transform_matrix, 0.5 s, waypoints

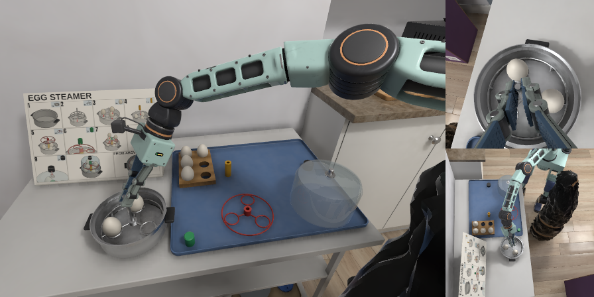R 814 -23 119, 38 41 -83, 73 -68 0, 8. Base. Camera 485 306 544, 21 -79 -57, -97 -25 0
matrix: 0.562 0.735 0.380 0.814 0.610 -0.679 0.409 -0.023 0.558 0.001 -0.830 0.119; gripper: 0.008
base: 0.000 0.000 0.000

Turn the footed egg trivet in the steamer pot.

matrix: 0.560 0.737 0.380 0.814 0.612 -0.676 0.410 -0.024 0.559 0.003 -0.829 0.118; gripper: 0.030
